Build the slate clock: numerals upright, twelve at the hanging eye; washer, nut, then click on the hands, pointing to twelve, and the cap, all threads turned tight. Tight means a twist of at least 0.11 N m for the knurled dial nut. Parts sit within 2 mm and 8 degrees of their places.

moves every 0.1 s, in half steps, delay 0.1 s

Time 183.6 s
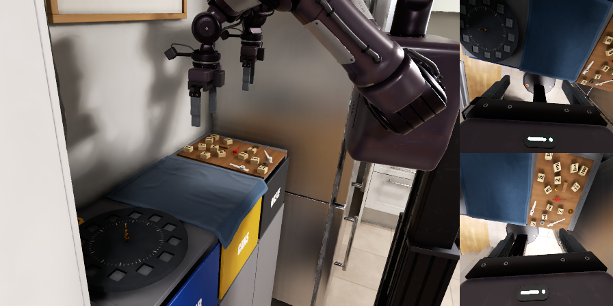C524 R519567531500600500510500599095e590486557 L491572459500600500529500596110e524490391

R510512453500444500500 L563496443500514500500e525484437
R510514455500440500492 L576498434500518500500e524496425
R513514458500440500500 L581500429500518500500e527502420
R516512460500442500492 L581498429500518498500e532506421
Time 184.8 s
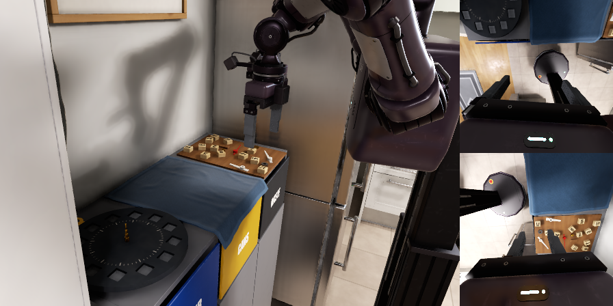C524 R533577506500600500405500530046e587487556 L523572431500600500553500585110e538491358

R534512478500450500500e497504503
R530510479500464500500e492514508
R521506485500478500500e490516508
hold
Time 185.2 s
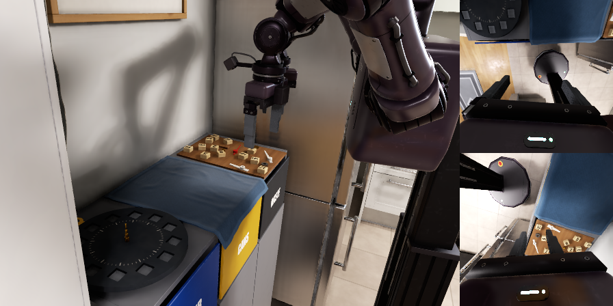C524 R538579502500600500400500500040e586489557 L523572431500600500553500585110e538492357

hold
hold
hold
R504498499
L506498499
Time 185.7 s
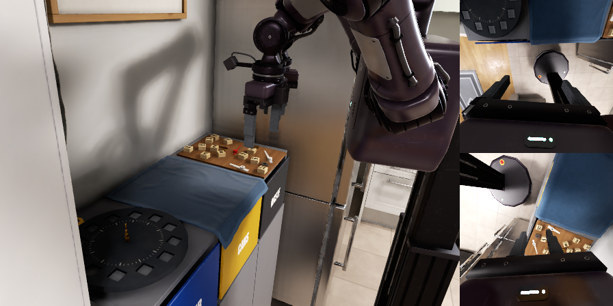C524 R539579502500600500400500500040e586489557 L523572431500600500553500585110e538492357

R504498499
hold
L502498500
hold
R502498500 L502496500
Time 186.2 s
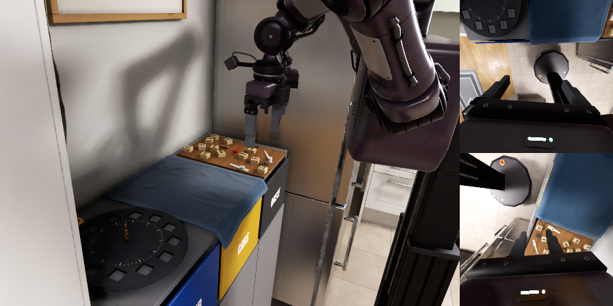C524 R539579502500600500400500500040e586489557 L523572431500600500553500585110e538492357

R504488499e496488499 L502486502e497486505
R504470501e496472499 L502472502e497470505
R502458502e498460498 L504460499e497460503
R502454500e500456498 L504454499e498458502
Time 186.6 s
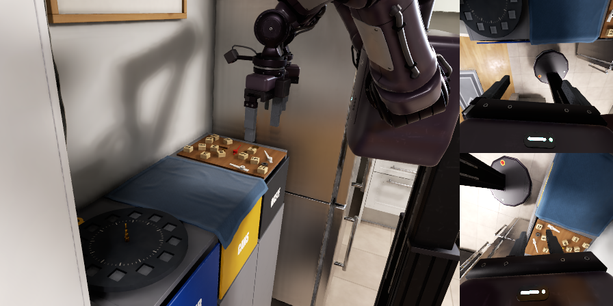C524 R539573502500600500400500500040e586483557 L523566431500600500553500585110e538486357

R504454499e498458498 L504454499e498458502
R504464499e494462499 L502464500e497460503
R502480500e494476499 L502480500e495474503
hold
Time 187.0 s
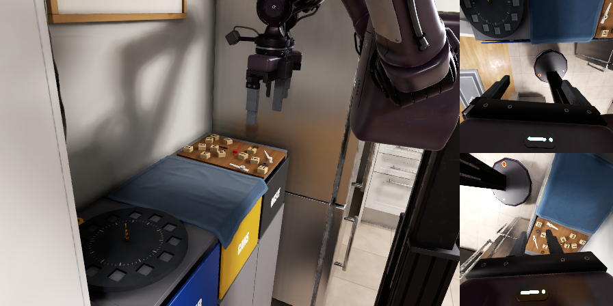C524 R539565502500600500400500500040e586476558 L523559431500600500553500585110e538479357

hold
hold
hold
hold
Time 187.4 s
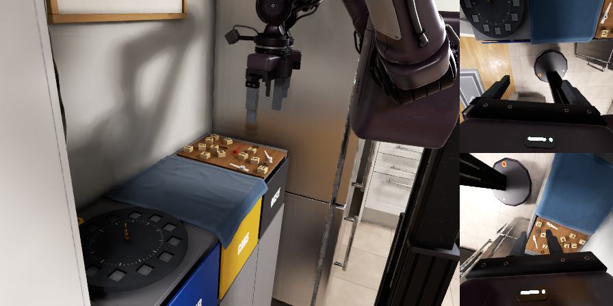C524 R539565502500600500400500500040e586475558 L523559431500600500553500585110e538478357

B503503504
B510510516
B520519531
B529528544
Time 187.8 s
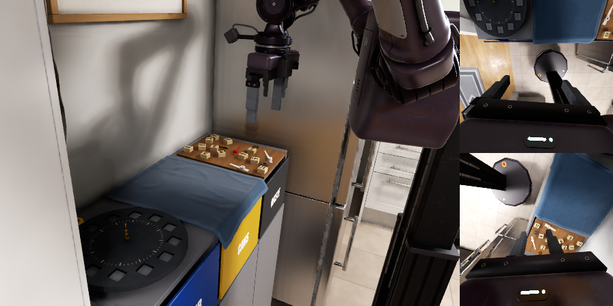C524 R533565497499600500400499496040e575475553 L521558425499600500549501587110e537478351

B536535554
B540540561
B542543565
B541542564
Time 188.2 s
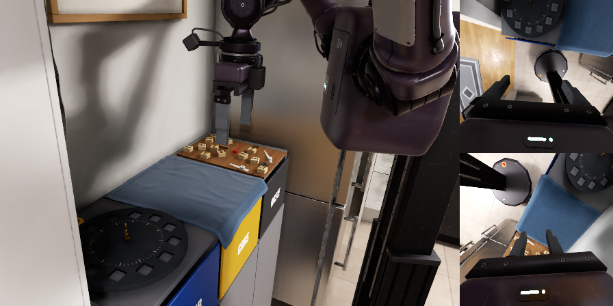C524 R505566471500600500402500480040e546475538 L505559398500600500534500594110e535479332

B537537558
B531532550
B524524539
B516515525
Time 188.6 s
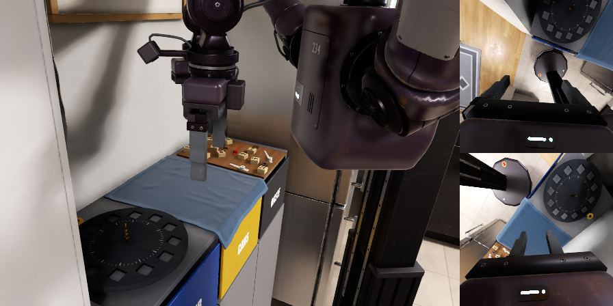C524 R483565437500600501407500462040e507475508 L496559365500600501516499599110e538478304

B507506510
hold
hold
hold
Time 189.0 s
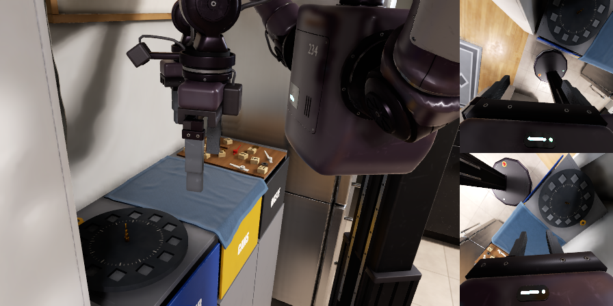C524 R482565435500600500408500461040e503476506 L496558364500600500515500599110e538478302

hold
hold
hold
hold
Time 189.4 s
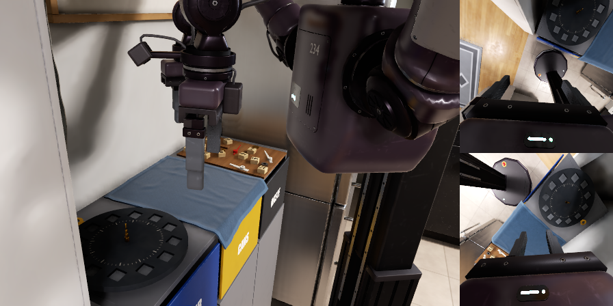C524 R481565434500600500408500461040e503475505 L495559363500600500515500599110e538478302

hold
hold
hold
R498500502
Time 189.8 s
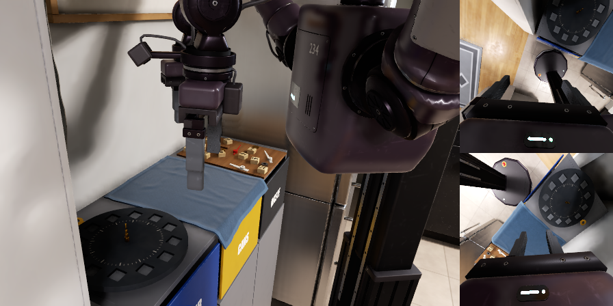C524 R482565435500600500408500461040e503475505 L496558364500600500515500599110e538478302

R492500508502502502500
R487498515503504503500e508494500
R482496522503506503500e513490503
R478494531503506505500e515490505
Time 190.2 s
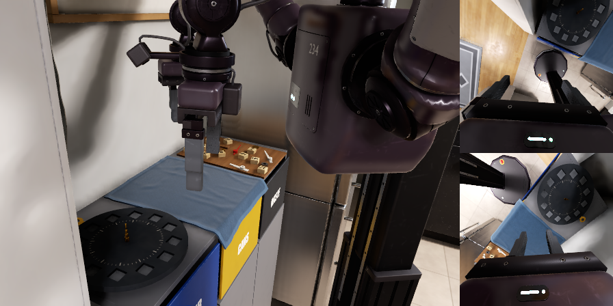C524 R479565438498600502407499463040e505474505 L496559363500600500515500599110e538478302

R472494539504508507500e518490506
R469494546504510507500e522490507
R465492553506510507500e526488508
R462488560506512509500e528488508
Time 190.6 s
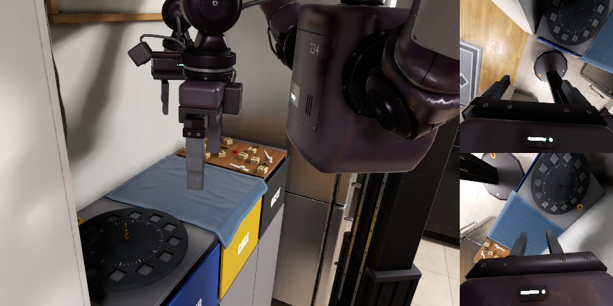C524 R471564448493600505405495470040e510472508 L496559364500600500515500599110e538478302

R462486568506514509500e533486511
R464484576507516511500e535488511
R466482585507516511500e539490512
R467480593507518511500e542490513
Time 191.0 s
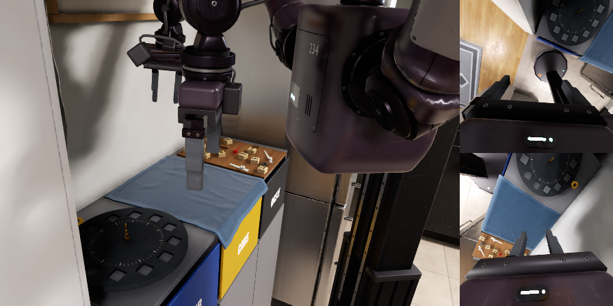C524 R462561465487599511402489480040e519470512 L496559364500600500515500599110e538478302

R473480600507518511500e544492515
R479480607506520509500e546494514
R486480612506520509500e549498516 L502500500
R495480614504520509500e549502518
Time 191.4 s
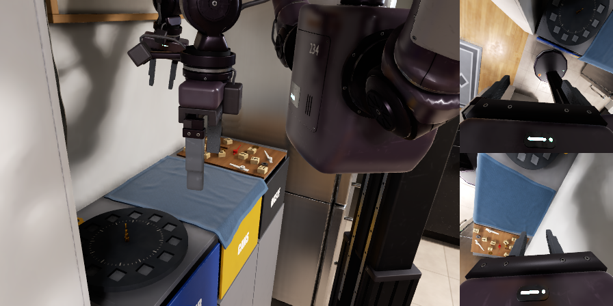C524 R457557485483597516402484493040e528469515 L496559364500600500515500599110e538478302

R506484618504522507500e551504519
R514490620503522505500e549508518
R524496618501520506500e549512518
R534502615501520504500e551516519
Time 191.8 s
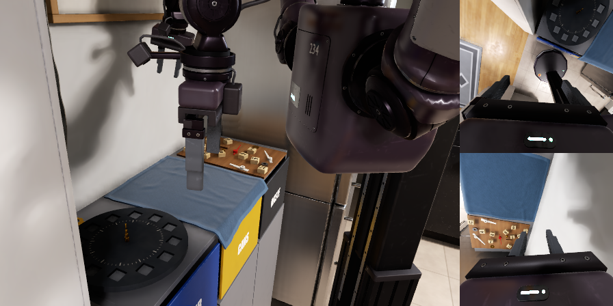C524 R459555515481596520403478510040e543472521 L496559364500600500515500599110e538478302

R543510609500520502500e547520518
R550518604498520502500e545524519
R556524596496518501500e545528519
R560532587496516499500e541530520
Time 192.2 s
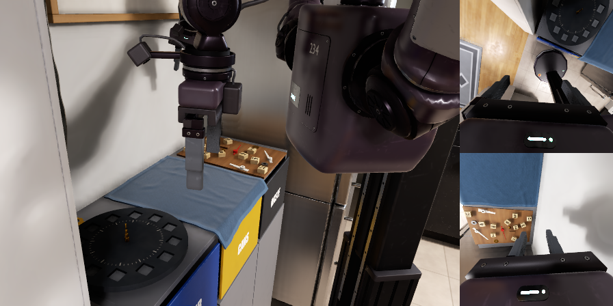C524 R469559539483596521406478525040e555477525 L496559364500600500515500599110e538478302

R564540576495516497500e535532519
R566546565495514495500e533536517
R565552553493510495500e533538517
R563556545493510495500e530538516
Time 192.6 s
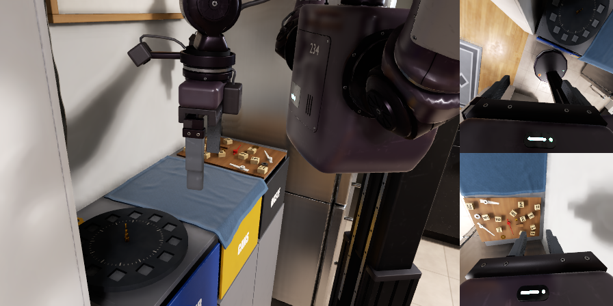C524 R483570554487598517408482535040e564485529 L496559364500600500515500599110e538478302

R563558535492508493500e524536515
R561558525492506493500e521538514
R555556518492506493500e519536512
R552556511492504493500e517534511
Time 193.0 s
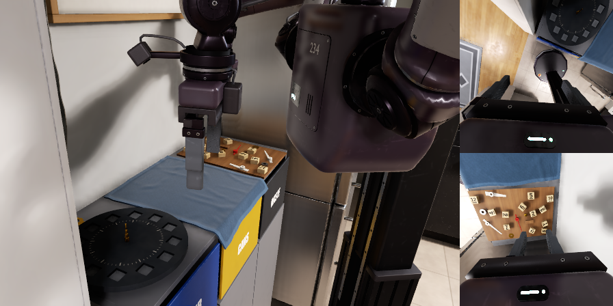C524 R496583561493599511410489542040e570493532 L496559364500600500515500599110e538478302

R546552506491502496500e514532509
R541548501493502495500e512530508
R538544498493502495500e508528507
R534540497493500495500e506526507
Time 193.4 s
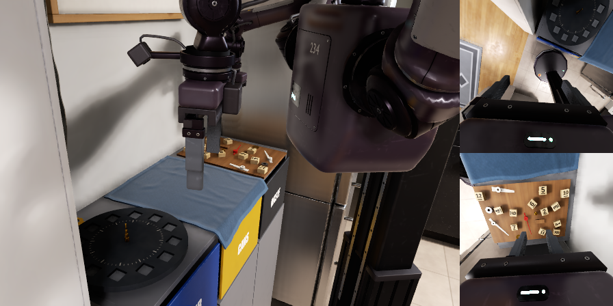C524 R505595562497600504410495544040e573500534 L496559364500600500515500599110e538478302

R528534496495500495500e504524507
R523526495497500497500e503516503
R519520494497500497500e503514503
R513514495498500498500
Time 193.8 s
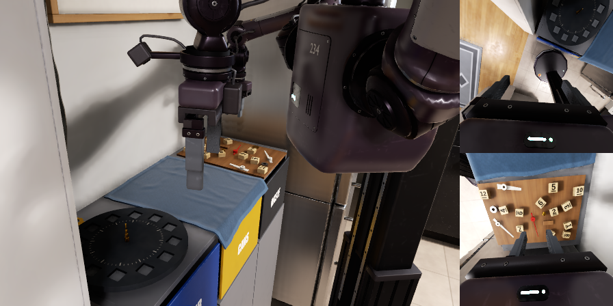C524 R510602561500600501410499543040e574504534 L496559364500600500515500599110e538478302

R509508496
hold
hold
hold
hold
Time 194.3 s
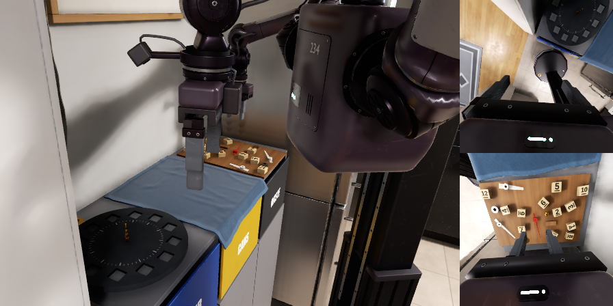C524 R511603561500600500410500543040e574504534 L496559364500600500515500599110e538478302

hold
R501498496
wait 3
R493506508500498500500
R482516520500494500500
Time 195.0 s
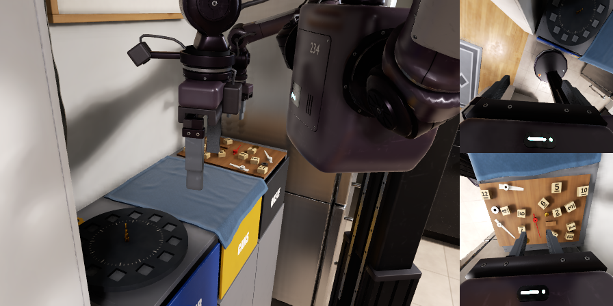C524 R511603561500600500410500543040e573505535 L496559364500600500515500599110e538478302

R470524531500490500500
R462532539500488500500
R452542550500484500500
R443548558500480500500
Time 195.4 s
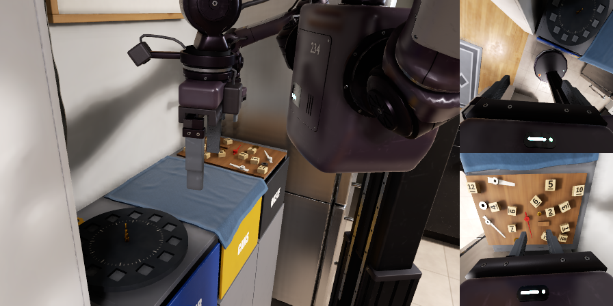C524 R503610569500600500407500536040e561509540 L496559364500600500515500599110e538478302

R442550560500480500500
R443550558502480502500
R453550547502482502500
R467546534502486502500
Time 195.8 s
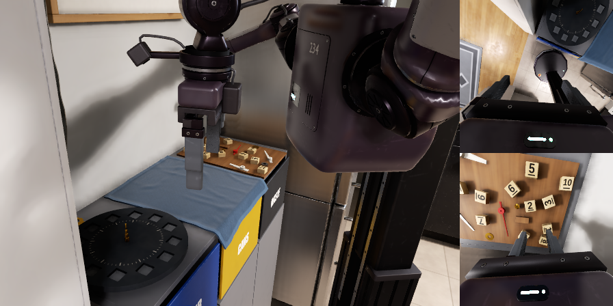C524 R490622582500600499402500521040e542519543 L495559364500600500515500599110e538478302

R484540518502490500500
R497532505502494500500
R502518500
R504504499500500502500
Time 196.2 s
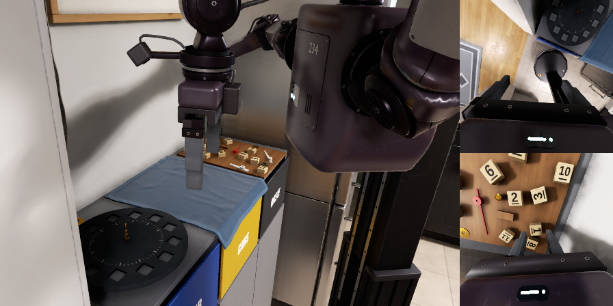C524 R486631586501600500401501514040e535524542 L496559364500600500515500599110e539478302

hold
hold
R502510498
R502520498
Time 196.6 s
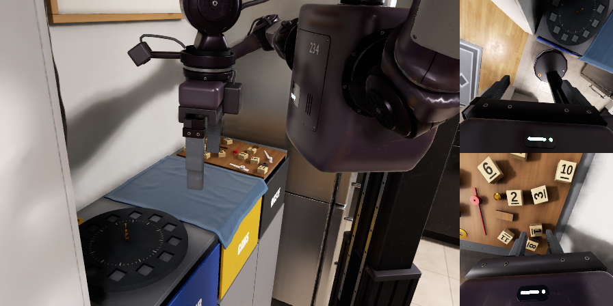C524 R486631586500600500401500514040e535525542 L496559364500600500515500599110e538478302

R502520498
R504514499
R503508497
R503506497
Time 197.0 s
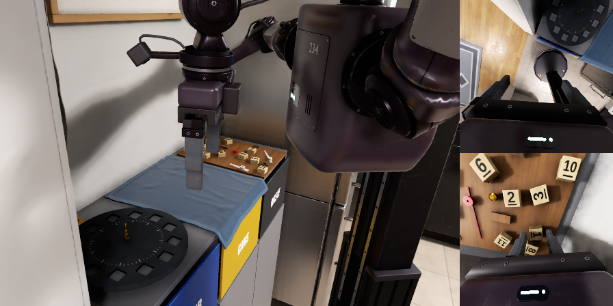C524 R486636586500600500401500514040e534526542 L496559364500600500515500599110e538478302

R502504498
R502502498500500500477
hold
hold
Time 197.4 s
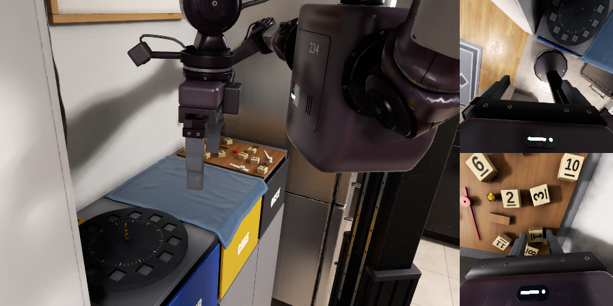C524 R486637586500600500401500514040e533527542 L496559364500600500515500599110e538478302

hold
hold
hold
R502494498
R502482498
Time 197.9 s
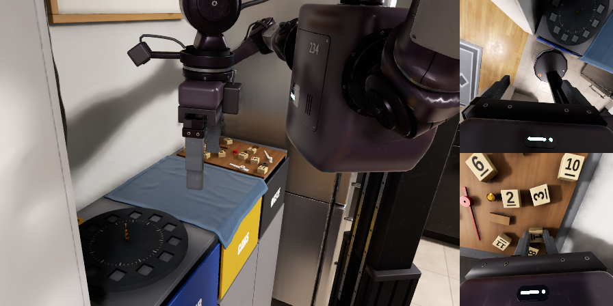C524 R486637586500600500401500514027e533527542 L496559364500600500515500599110e538478302

R502466498
R502450489
R497440478
R485446450500502500500
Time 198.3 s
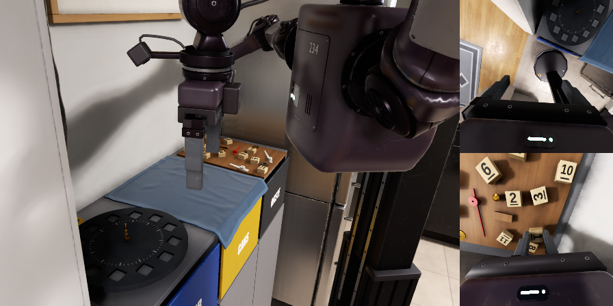C524 R486628584500600500401500514027e538522542 L496559364500600500515500599110e538478302

R474458420500506500500
R468472401500506500500
R466484393500506500500e504506501
R463492389500506500500
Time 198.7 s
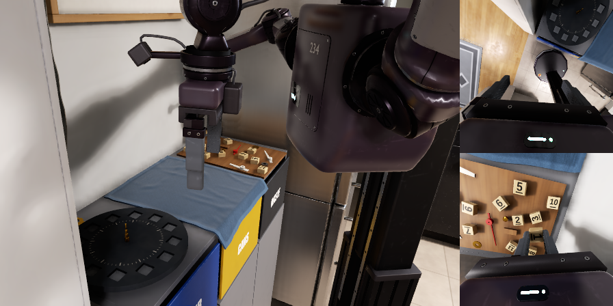C524 R479621566500600501402500518027e543519543 L496559364500600500515500599110e538478302

R463494387498506500500
R465496389498506498500
R463494389500506500500
R463494389500506500500
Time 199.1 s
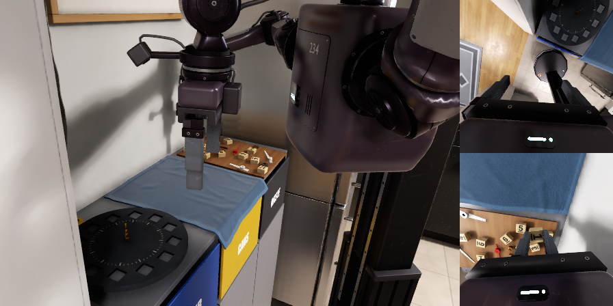C524 R471620542500600500403500523027e538522542 L496559364500600500515500599110e538478302

R463494387500506500500
R463494387500506500500
R465494389498506500500
R465494389498506500500
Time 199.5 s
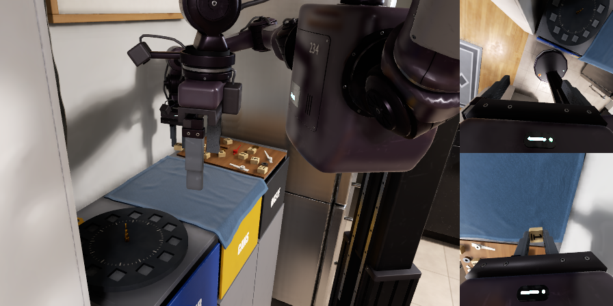C524 R462619517500600500404500527027e526528540 L496559364500600500515500599110e538478302

R465494389500506500500
R463494387500506500500e418524463
R463496387500506500500e414510455
R463494389500506500500e413496448
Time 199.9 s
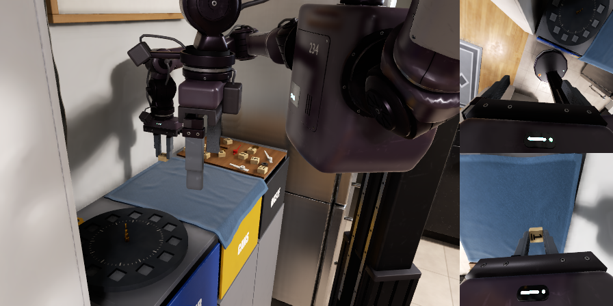C524 R453618492500600500405500532027e509533532 L496559364500600500515500599110e538478302

R465494389500506500500e410482438
R465492389500506500500e410470428
R463494389500508500500e417462420
R465494389498508502500e423456411 Le496502501
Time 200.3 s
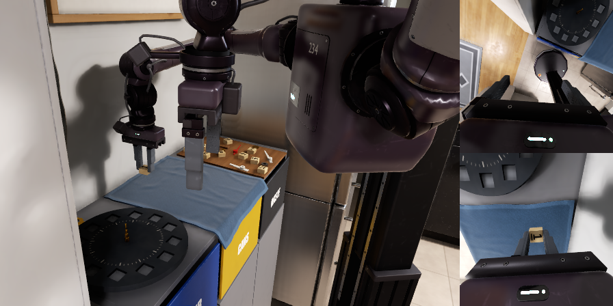C524 R444617468501600500407501537027e489527517 L496559364500600500515500599110e538478302

R466496391500506502500e431456403
R467502399500504500500e442478404
R470512410498504500500e458504411
R479528433498504500500
